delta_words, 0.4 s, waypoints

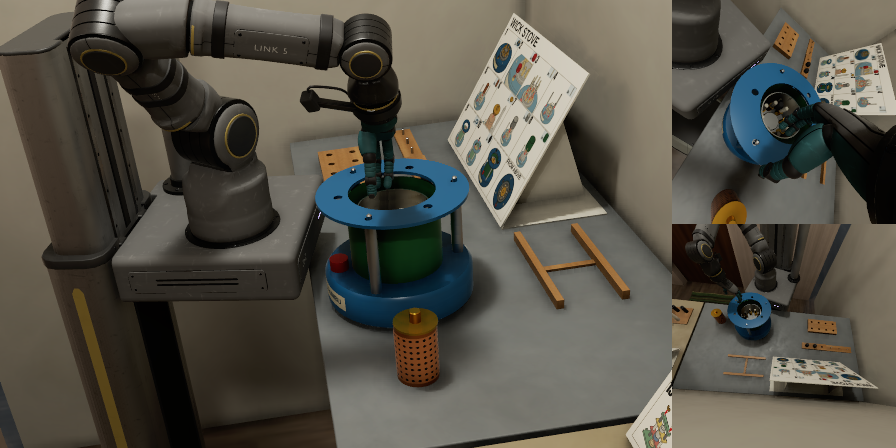R 5 505 1070, -7 96 -26, 23 27 93, 56, tips 13 5 105, 20 73 105, 5 73 105. Base. Camera 734, -5 46 89, 99 10 0

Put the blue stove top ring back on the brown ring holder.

R left 1 down 36 away 1 open 1t500500500i500500500m500500500 B500500500
